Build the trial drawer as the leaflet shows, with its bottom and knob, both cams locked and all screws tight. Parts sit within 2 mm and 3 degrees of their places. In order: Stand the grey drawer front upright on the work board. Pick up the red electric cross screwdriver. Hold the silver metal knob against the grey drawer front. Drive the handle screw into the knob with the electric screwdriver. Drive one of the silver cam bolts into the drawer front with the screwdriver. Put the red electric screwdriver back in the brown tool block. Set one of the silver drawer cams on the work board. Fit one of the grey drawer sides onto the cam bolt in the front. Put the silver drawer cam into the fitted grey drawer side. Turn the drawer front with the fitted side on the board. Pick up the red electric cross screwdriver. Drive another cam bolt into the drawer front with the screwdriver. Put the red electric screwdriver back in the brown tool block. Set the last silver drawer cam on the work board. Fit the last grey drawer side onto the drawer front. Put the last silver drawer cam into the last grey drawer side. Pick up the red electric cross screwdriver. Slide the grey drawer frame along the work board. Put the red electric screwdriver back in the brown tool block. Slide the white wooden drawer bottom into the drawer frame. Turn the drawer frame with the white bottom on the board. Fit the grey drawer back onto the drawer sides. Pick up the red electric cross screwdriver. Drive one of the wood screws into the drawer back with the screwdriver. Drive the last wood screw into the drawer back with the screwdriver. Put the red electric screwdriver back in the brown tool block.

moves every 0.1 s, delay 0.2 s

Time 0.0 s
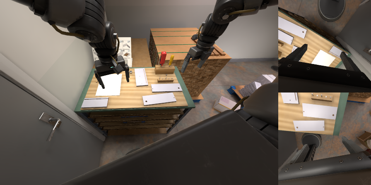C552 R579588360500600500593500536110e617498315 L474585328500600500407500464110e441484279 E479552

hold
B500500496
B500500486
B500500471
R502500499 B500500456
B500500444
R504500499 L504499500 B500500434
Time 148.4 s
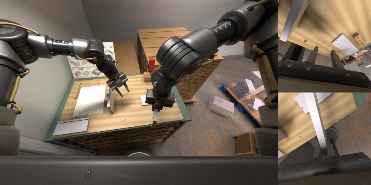C552 R524607304499600500598500480015e578514322 L476621341528595487585482549042e406529322 E500552

L450502505510523516500
L467501503507515511500
L484501502
L496500501501502502500
hold
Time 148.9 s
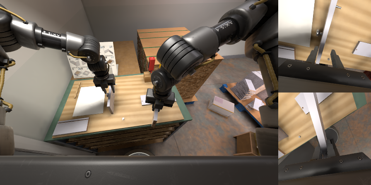C552 R524607304499600500598500480015e578514322 L453622344501600500599499511042e406520319 E500552

L501500499
hold
hold
L499500499
L499500498
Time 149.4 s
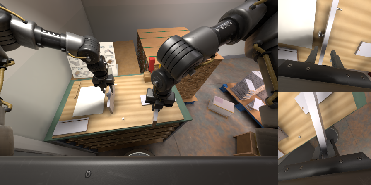C552 R524607304499600500598500480015e578514322 L452622344499600500599501510042e406520319 E500552

hold
L500500499
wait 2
L500513501500500499500
L500526502
L499535502
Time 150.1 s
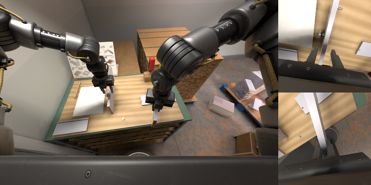C552 R524607304499600500598500480015e578514322 L452622344500600500599500511042e406521320 E500552

L500534502
L500527501e498526506
L501519499501499500500e497522504
L500509499
L500504499
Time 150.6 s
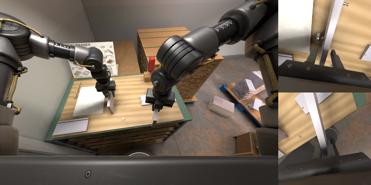C552 R524607304499600500598500480015e578514322 L452636345500600499599500511042e406533323 E500552

hold
L500500500500500500460
L500499500500500500460
L500499500500500500460
L500499500500500500463
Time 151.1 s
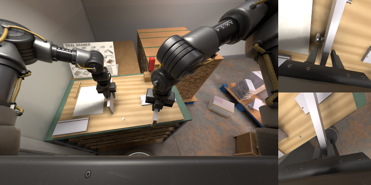C552 R524607304499600500598500480015e578514322 L452638345500600500599500511037e406534323 E500552

hold
hold
hold
hold
hold
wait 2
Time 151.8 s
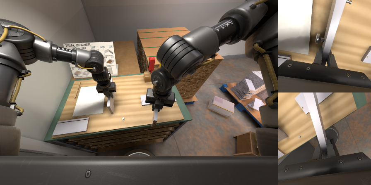C552 R524607304499600500598500480015e578514322 L452638345500600500599500511016e406534323 E500552

hold
hold
L500499500
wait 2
L503499500500506500500
L506499499500512500500
L509499499500518500500
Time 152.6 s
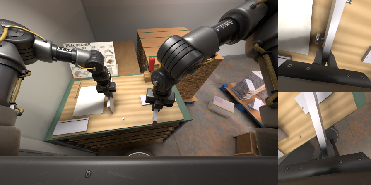C552 R524607304500600500598500480015e578514322 L453638345500600500600500507016e406534323 E500552

L510499499500520500500
L510499500500521500500
L510499500500522500500
L509499502500522500500
L509499503500522500500
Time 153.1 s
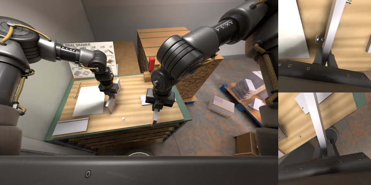C552 R524607304499600500598500480015e578514322 L457638345500600500597500478016e410533324 E500552

L508499505500521500500
L507499506500522500500
L506499507500522500500e506502502
L505499509500522500500e504504502
L505499511500521500500
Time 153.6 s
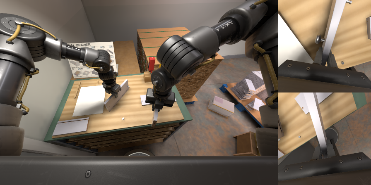C552 R524607304499600500598500480015e578514322 L460638347500600500583500444016e415532326 E500552

L503499512500521500500
L503499513500521500500
L502499515500522500500e507502502
L502499516500522500500e507507503
L501500517500522500500
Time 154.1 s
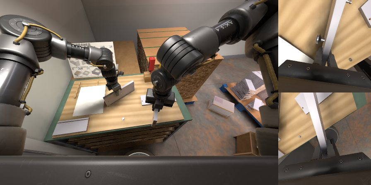C552 R524607304499600500598500480015e578514322 L462638354500600499558499419016e418533327 E500552

R500499500 L500499519501522500500
L500499519501521500500e507505502
L501499520501522500500e510507503
L502499520500521500500e511507503
L501499518500518500500e512505503
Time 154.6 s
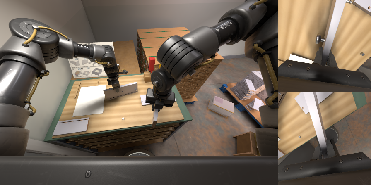C552 R524607304499600500598500480015e578514322 L462638363500600499522499403016e422536328 E500552

L501499514500514500500e508506502
L500499508501509500500e503504501
Le500501500
hold
hold
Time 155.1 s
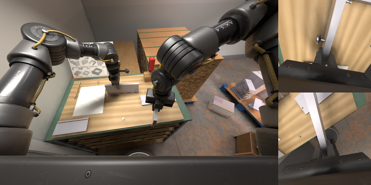C552 R524607304499600500598500480015e578514322 L463638368500600499505499400016e425538329 E500552

hold
R497503504500510500500
R494506508500521500500
R491510512501531500500
R489512513501536500500
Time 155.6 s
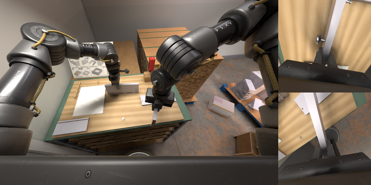C552 R523608306499600499595500468015e577515323 L463638368500600500506500400016e425538329 E500552

R488513514501539500500 L500499500
R488513515501539500500
R489513515501539500500
R489513515501539500500e488511504
R488513514500539500500e487510503
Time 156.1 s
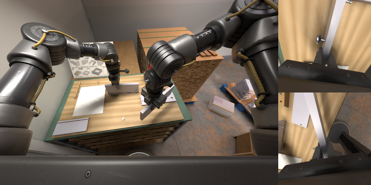C552 R518614313499600500558500419015e573522326 L463638368500600500505500400016e425538329 E500552

R488513515500539499500
R488513515500539499500
R489512515501539499500e487507502
R488513514501539500500e486504501
R489512514501539500500e487505501
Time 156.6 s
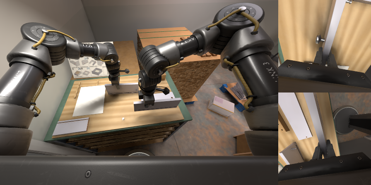C552 R512621320500600499497499400015e568528327 L463638368500600500506500400016e425538329 E500552

R488512514501539500500e487510502
R489513515500539499500
R489513515500539499500
R488513514500539500500
R488512514501539500500
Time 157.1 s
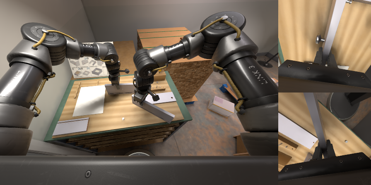C552 R507627327500600500437500422015e562533328 L463638368500600500506500400016e425538329 E500552

R488513514500539500500e487515501
R489513514500539499500e483506499
R489514514500537500500e484506499
R491517515500531500500
R494520514500522500500
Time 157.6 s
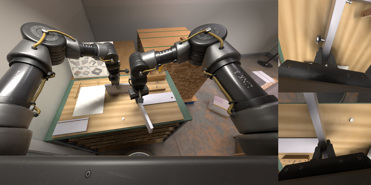C552 R501634334500600500403500476015e556539329 L463638368500600500506500400016e425538329 E500552

R497520512500512500500
R499517508500504500500
R500511505
R500506502
R500502502
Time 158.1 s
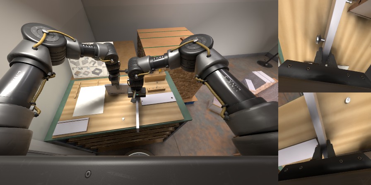C552 R499643339500600500400500496015e553547329 L463638368500600499506499400016e425538329 E500552

R500503501
hold
hold
R499502504500499500500
R498501507
